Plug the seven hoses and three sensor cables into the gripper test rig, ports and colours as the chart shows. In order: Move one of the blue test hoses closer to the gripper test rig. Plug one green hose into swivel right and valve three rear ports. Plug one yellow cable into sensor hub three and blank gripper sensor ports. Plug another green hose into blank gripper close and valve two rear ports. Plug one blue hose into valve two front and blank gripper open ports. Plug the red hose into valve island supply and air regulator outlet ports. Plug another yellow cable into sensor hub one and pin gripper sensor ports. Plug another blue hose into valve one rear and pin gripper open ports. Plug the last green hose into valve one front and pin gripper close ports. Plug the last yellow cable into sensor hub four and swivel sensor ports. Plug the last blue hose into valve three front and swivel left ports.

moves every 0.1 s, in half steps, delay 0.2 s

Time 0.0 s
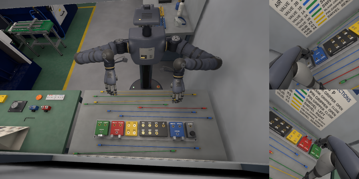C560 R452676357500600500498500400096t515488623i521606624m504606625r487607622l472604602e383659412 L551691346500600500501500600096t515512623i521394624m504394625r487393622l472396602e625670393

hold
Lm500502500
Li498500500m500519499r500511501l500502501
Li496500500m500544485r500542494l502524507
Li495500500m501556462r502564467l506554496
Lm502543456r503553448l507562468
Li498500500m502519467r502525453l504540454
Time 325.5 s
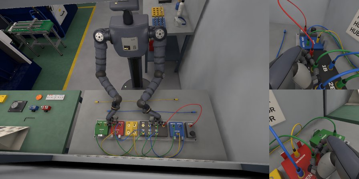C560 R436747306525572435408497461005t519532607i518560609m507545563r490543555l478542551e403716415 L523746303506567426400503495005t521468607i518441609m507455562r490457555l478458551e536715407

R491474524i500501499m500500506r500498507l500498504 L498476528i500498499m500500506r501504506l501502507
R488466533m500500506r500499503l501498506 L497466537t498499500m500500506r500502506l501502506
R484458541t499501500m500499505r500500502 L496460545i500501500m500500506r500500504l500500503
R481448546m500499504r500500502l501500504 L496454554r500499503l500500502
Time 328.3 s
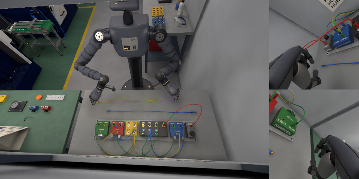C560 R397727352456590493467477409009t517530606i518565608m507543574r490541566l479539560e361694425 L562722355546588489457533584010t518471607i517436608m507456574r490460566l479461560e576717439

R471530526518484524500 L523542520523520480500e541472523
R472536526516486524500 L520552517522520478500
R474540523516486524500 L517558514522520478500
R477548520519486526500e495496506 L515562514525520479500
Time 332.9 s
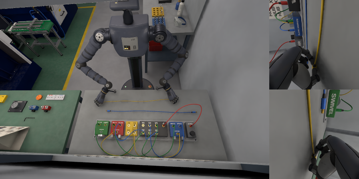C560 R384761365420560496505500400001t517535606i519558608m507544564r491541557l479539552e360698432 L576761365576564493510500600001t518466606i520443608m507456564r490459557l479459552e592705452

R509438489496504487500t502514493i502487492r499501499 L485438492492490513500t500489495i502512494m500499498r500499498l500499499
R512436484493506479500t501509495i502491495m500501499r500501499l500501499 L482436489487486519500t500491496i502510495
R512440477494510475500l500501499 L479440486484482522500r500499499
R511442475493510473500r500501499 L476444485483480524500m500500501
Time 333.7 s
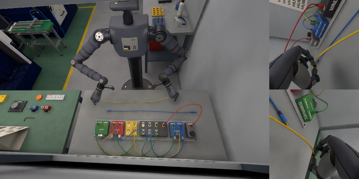C560 R389739358438578497495493400002t517534606i519557608m507546562r490543555l478542550e355690431 L569739362560580494490515598002t517466606i519443609m507454562r490457555l478458550e591706449

R512448477491510471500 L479446486481480527500
R512446477491510471500 L479446486481480527500
R510446478493510471500 L479448486483480524500
R510446478493510471500 L479448486483480524500
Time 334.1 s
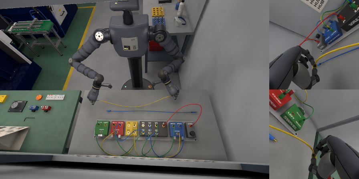C560 R393728353456590495485488402002t517534606i519557608m507546562r490543555l478542550e353686429 L563727358544589490470525592002t517466606i519443609m507454562r490457555l478458550e585711445

R510448478491510471500 L479448488483480524500e466516465
R510448480491510471500 L480446490483480524500e467512462
R511446482491510471500 L480448490483480526500
R511446482491510471500 L482448489483480526500
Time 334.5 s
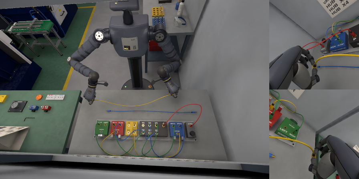C560 R396716348477597492475486404002t517534606i519557608m507546562r490543555l478542550e352683428 L558716355528594483451529582002t517466606i519443609m507454562r490457555l478458550e577716438

R509448482491510471500 L482448489483480524500
R509448482491510471500e496488495 L482448489483480524500
R510448484493510471500 L482448489483480526500
R510448484493510471500 L482448489481480527500e433508454
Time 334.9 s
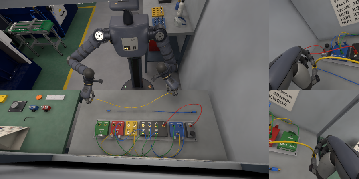C560 R399703343501599486463487408002t517534606i519557608m507546562r490543555l478542550e351681427 L552703352511595472432527568002t517466606i519443609m507454562r490457555l478458550e568718429

R509448482491510471500 L482448489481480525500t502491496e394514458
R509450482491510471500 L482450489483480524500t502490495i501511493e376510460
R510450484491510471500 L480450490483480524500e384496459
R506460487493508479500 L485462492487484519500t502488494i502512492e418490467
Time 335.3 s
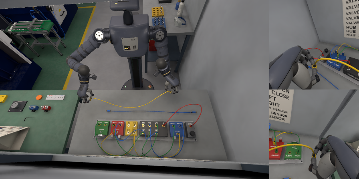C560 R402691339521595479453490412002t517534606i519557608m507546562r490543555l478542550e351679426 L548691349496591460417520553002t517466606i519443609m507454562r490457555l478458550e552721419

R505480494497504490500 L495482497494492508500t502486492i503514491e464494484
Lt502490495i502510494
Lt502491496
hold
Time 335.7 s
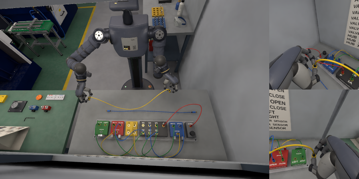C560 R404684337532591474448494415002t517534606i519557608m507546562r490543555l478542550e352679424 L544684347490587452411514544002t518466606i522444608m507454562r490457555l478458550e534719413

hold
hold
R498502501
hold
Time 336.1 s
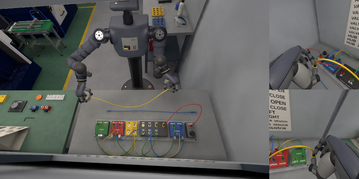C560 R404684337532591474448493415002t517534606i519557608m507546562r490543555l478542550e352679424 L545684347491587452411514544002t519466606i521444608m507454562r490457555l478458550e534719413

hold
hold
hold
Rt502509496i501491494l500500501
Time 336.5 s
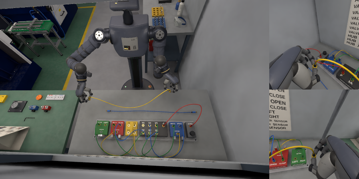C560 R404685337532591474448493415002t517534606i519557608m507546562r490543555l478542550e352679424 L545684347491587452411514544002t519466607i521443608m507454562r490457555l478458550e534719413

B501500498
B508500487
B519500469
R494504495 L496502493 B528499454
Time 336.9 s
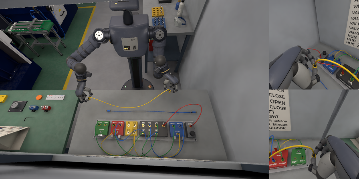C560 R404685337532591474448493415002t518534606i518557608m507546562r490543555l478542551e352679424 L545684347491587452411514544002t519466607i521443608m507454562r490457555l478458550e534719412

L492504488 B534498445
R494504495 B537498441
B535498445
B529499454
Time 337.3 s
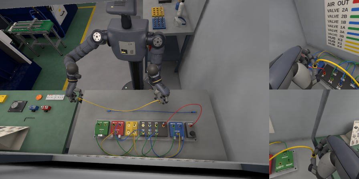C560 R382685337527591469435493424002t518534607i518557608m507546562r490543555l478542551e345679431 L522684324483587454419514557002t519466607i521443608m507454562r490457555l478458550e524719394

B520499468
B509500485
R505496503 L506498506
hold
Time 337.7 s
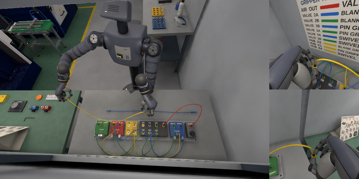C560 R364685339523591466427494432002t518534607i518557608m507546562r490543555l478542551e339679437 L502685308478588457427514567002t519466607i521443608m507454562r490457555l478458550e511719375

hold
hold
hold
B500500500
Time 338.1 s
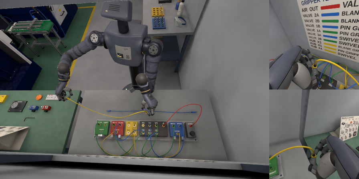C560 R365684339523591466427493432002t518534607i518557608m507546562r490543555l478542551e339679437 L503684309478587457427514567002t519466607i521443608m507454562r490457555l478458550e511720375

hold
hold
R511502457496502495500 L495502478498496507500
R520506412493504490500 L490504455495492512500
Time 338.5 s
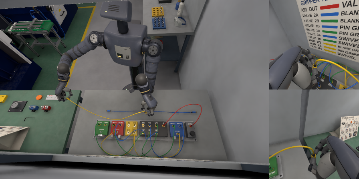C560 R365685339523591466427493432002t518534607i518557608m507546562r490543555l478542551e339679437 L503684309478587457427514567002t519466607i521443608m507454562r490457555l478458550e511720375

R525508393494504489500t500510495i502490494 L488508443496490514500
R527506393493504490500t501512494i503488493m500500501 L489508445496490514500
R528504397490504488500t501514492i503487491 L489506451494490514500t502490495i500510493e487492492
R527504401490506488500t501516491i503485489 L489504453494490514500t503488494i501512492e502492487
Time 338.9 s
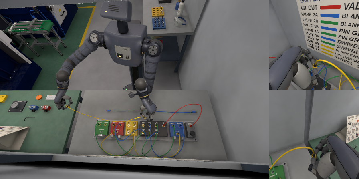C560 R369686320529588462425496434002t518534607i518557608m507546562r490543555l478542551e345684423 L500685299473584453422509562002t519466607i521443608m507454562r490457555l478458550e508718374

R530508402493504490500t502518490i504483488 L485508454494488513500t503486493i502514491e510492484
R535518405493502490500t502520489i504482487 L480518456494486513500t501490495i502510494e498496494
R548538426491498492500 L462536468495478510500t501491496i502509495e492502507
R561554453492492494500 L445552486496470508500e494506513
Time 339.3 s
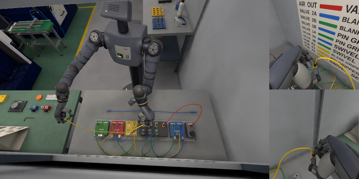C560 R376687298535583457423499436002t518534606i519557608m507546563r490543555l478542551e355686406 L497687289469579447416504554002t520466607i518444608m507454562r490457555l478458550e507717371

R564566484494488495500 L437564507497466503500e497508516
R564570505496486499500 L435570519497464499500t500491496e494506513
R567574514496486501500t502518490i504483488m500500499 L433574521497464499500t500490495i502510494e492500501
R567576512496486499500t501513493i503487491r500501500l501500499 L435576519498466501500t500488494i502511493e492492488
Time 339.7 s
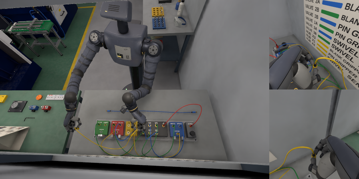C560 R389700290541580456427500431002t518534607i518557608m507546563r490543555l478542551e364691400 L485700286479577439406501534002t520466607i519444608m507454562r490457555l478458550e506718374

R558580511497486499500t501509495i502491494 L444582516498468501500t501486492i503513491e493488483
R547584510498488501500 L454586513500472500500t501484491i503515490e489488485
R534584508498490501500 L466584511500478500500t501482490i504516489e489492493
R523580505t500509496l500500501 L476584510500484500500t501480488i504518487e494494495
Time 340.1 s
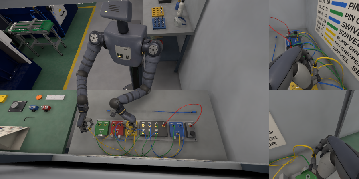C560 R403717292546579459435498424002t518534607i518557608m507546562r490543555l478542550e368700404 L473717290497576435400503508002t520466607i518444608m507454562r490457555l478458550e504716372

R516580503500496500500 L483584505500488500500e497496497
R514576504500494500500 L490578503501492502500e496498499
R507546502t501510495i502490495 L494548502501496502500e496500501
hold
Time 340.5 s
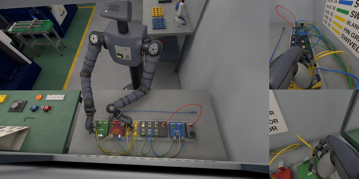C560 R408735294547579461439497421002t518534607i519557608m507546562r490544555l478542551e373706408 L468736292506575434400504496002t520466607i519444608m507454562r490457555l478458550e502715371

R501500502 L499500503t501482489i504517488
Lt500486493i502513492m500500499
Lt500491496i502509495r499499499
Lr499499500
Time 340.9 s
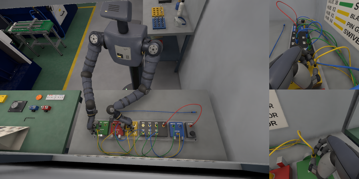C560 R408739294548579461440497420002t518534607i520557608m507546562r490544556l478542551e374707409 L468740292506575434400503495002t520466607i518444608m507454562r490457555l478458550e501715371

Li500509494
R501498497 Lm500500501
hold
hold
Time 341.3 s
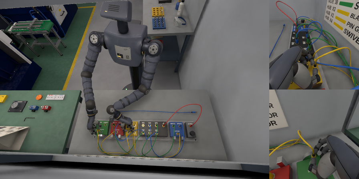C560 R408739294548579461440497420002t518534606i520557608m507546562r490544556l478542551e374707409 L468740292506575434400503495002t519466607i519444608m507455562r490457555l478458550e501715371

hold
hold
R506514498 L494512495e499494492
R510526497 L491524492e500490485
R508526498 L496524493e499494490
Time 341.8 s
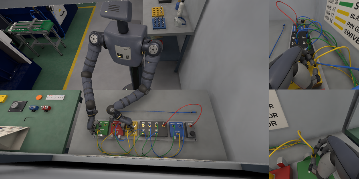C560 R408739293548579461440497420002t518534606i520557608m507546562r490544556l478542551e374707409 L467740292506575434400503495002t519467607i518444608m507454562r489456555l478458550e501715371

R503516497 L499516498e499498498
R500508500 L501508502t499490495i502510495
R501502502
L500500500
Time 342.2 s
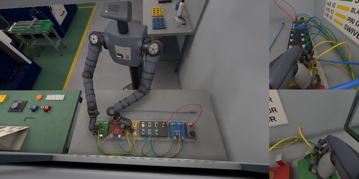C560 R410744293548579461440497420002t518534606i520557608m507546562r490544556l478542551e376708408 L467745291506575434400503495002t519467607i518444608m507454562r489456555l478458550e501714369

hold
hold
R500502500498502501500 L500502500
R500504500 L501504502501500502500
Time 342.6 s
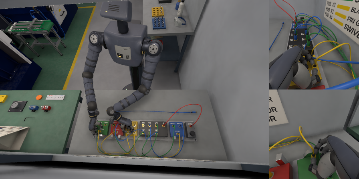C560 R410744293548579461440497420002t518534606i520557608m507546562r490544556l478542551e377709408 L467745291506575434400503495002t518466607i519443609m507454562r489456555l478458550e501714369

R502504499 L501506502
R502506499 L500506500
R502508499 L500506500t501489494i502512493
R499510498 L500508500
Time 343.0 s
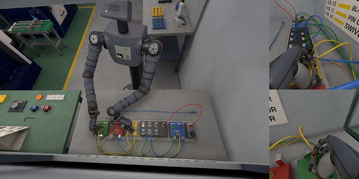C560 R410745293547579460439496421002t518534606i520557608m507546562r490544556l478542551e377709409 L467746291505575434400502495002t518466607i519443609m507454562r489456555l478458550e501714369

R499514498t501512494i501488493 L501512497t501487493i502514492
R501516497t501514493i501487492 L501514496t501485491i502515490
R501516497t501516491i501485490 Lt501483491i502517489
Rt501518490i500484489 Lt502481489i502518487
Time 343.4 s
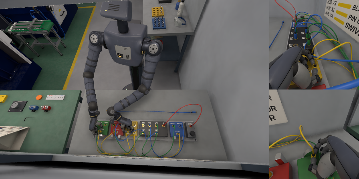C560 R410746293548578460439496421002t518534606i522557608m507546562r490544556l478542551e378709409 L466747291505575434400502495002t518466606i520444609m507454562r489456555l478458550e501714370

Rt502520488i503482487 Lt502479488i503520486
R499512498i504481487
hold
Lt502479487
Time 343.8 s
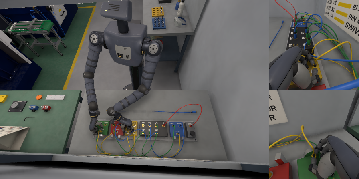C560 R410746293548578460439496421002t518534606i519557608m507546562r490544556l478542551e378709409 L467747291505575434400502495002t518466607i519443609m507454562r489456555l478458550e501714370

hold
Rt503524485i505478484 Lt503476485i505523483
R499518498t503526483i505477482 L501512496t503474482i505524480
R501522497t503526482i506476481 L500516494t503473482
R501524497 L500518494i506525480
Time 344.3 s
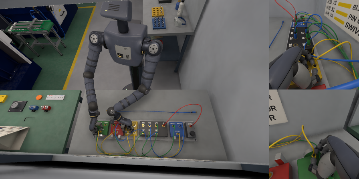C560 R410746293548578460439496421002t518534607i518557608m507546562r490544556l478542551e378709408 L467747291505575434400502495002t518466607i519443609m507454562r489456555l478458550e501714370

R501528496 L503520495
R499530498 L501522496
R500534500 L499524496e503498495
R500538500 L498526494
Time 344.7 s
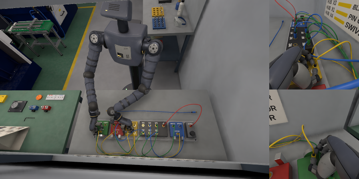C560 R410746292548578459439495421002t519534606i518557608m507546562r490544556l478542551e379710408 L467747291505575434400502495002t518466607i519443609m507454562r489456555l478458550e501714370

R502534499 L498522494
L498522494
hold
hold
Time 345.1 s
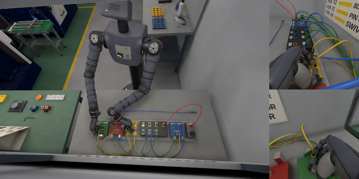C560 R410748293548578459439495421002t519534606i518557608m507546561r490544556l478542551e379710409 L467748291505575434400502495002t519466607i519443609m507454562r489456555l478458550e501713369

R501518497 L499512496
R499502498 L499502498
R500496500 L500498500
R502494499 L500494500
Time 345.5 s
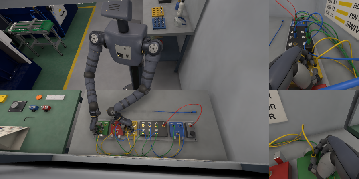C560 R410748293547578459439495421002t519534607i519557608m507546561r490544556l478542551e379710409 L467748291505575434400502495002t519466607i519443609m507454562r489456555l478458550e501713369

R502494499t503527481
Rt502525483i505477483 Lt503475482i506524481
Rt503527480i506475480 Lt503473480i506526479
hold
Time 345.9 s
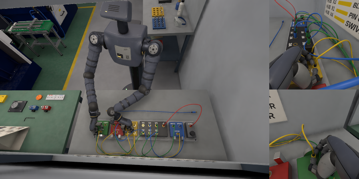C560 R410747293547579461439497421002t519534607i518557609m507546562r490544556l478542551e378710409 L467748291505576435400503495002t518466608i518443609m507454562r489456555l478458550e502714369

hold
R500504500 L500504500500500500500
R500510500m500499501 L500512500t503473480
Rt501521487i504481486m500499504r500498502l500499501 L500510500t502479487i504520485m500501503r500501502l501501502
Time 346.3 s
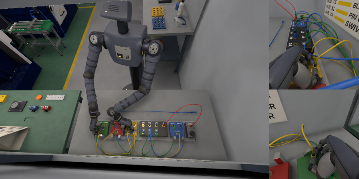C560 R410747293547579460439497421002t519535607i518557609m507546562r490544556l478542551e378710409 L466748291505576435400503495002t518465608i519443610m507454562r489456555l478458550e502714369

R499506498t500507495i501495495m500498507r500499503l501498505e495498497 L500506500t500493495i501505494m500501506r501504504l502503504
R501504497t499496500i499506498m500497509r500496507l501497506e495498497 L501504497t499504500i499494498m500502508r500502506l501502505
R500502500t499495499i499508499m499499509r500498508l501498507e497498499 L500502500t499506499i499492498m499500506r500502508l501502507
R496496501t499494500i499509500m499500508 L501496504t499507500i499492500m500500503
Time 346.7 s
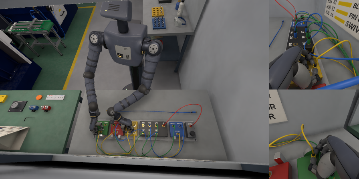C560 R410747293548578460439496421001t519534607i519557609m507544565r490542557l478541552e378710409 L466748291505575434400503495001t518465607i519443609m507455565r490458557l479459552e501714369

R495490506i499504501m499502508 L501490508i499494500m500500502r500500504
R490482509t500499500r500500502 L500482515t500501500i499496500m500500502r500500502l500500501
R483474514i500499500 L499474523t500499500m500500503
R477462520t500501500 L498464532
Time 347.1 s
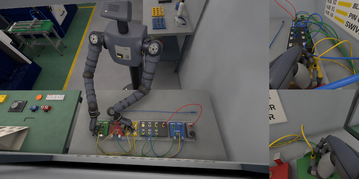C560 R410747293547579460439496421010t518529606i518565608m506543573r490540565l479539559e377709409 L466748291505576435400503495010t517471606i518435607m506456571r490460565l479461559e502714369

R472454526m501500500 L496454539i500500501e502514520
R467446529m500500498 L494446548500500500500i500501500e477524552
R466442532501500502500i500499500 L503442547500502500500e469528569
R480452536503498510500m500500498 L543444528496512501500i500501500e532530542
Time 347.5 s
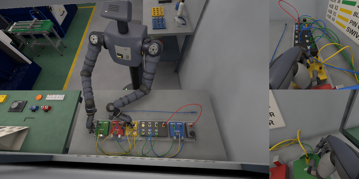C560 R406739296547579460439496421011t518529606i517566608m506544577r490540566l479539559e371708412 L466741297505576435400503495012t517471606i517433607m507456574r490460566l479461559e503716372

R498468539507494517500 L582448507492526502500i500502500e602530516
R509474535509492522500m500500499 L604454498492534502500e630524511
R509474535509490522500 L609462499496534499500e635510514
R506474538509492520500 L604480509502532493500e640496516
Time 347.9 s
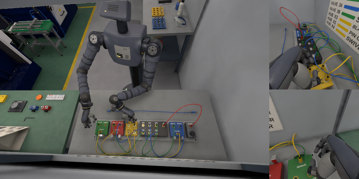C560 R399729304544581462440495420010t518530606i518565608m506544575r490540566l479539559e363704416 L471728305499575434400501502011t517471606i517434608m507456574r490460566l479461559e510723381

R503474541509492522500 L597502520508528487500e634488525
R502474539509492522500 L590526526515522481500e613486533
R506476538509492522500 L587544529520518477500e598482536
R507478536509492520500 L585552530521514474500e589476537
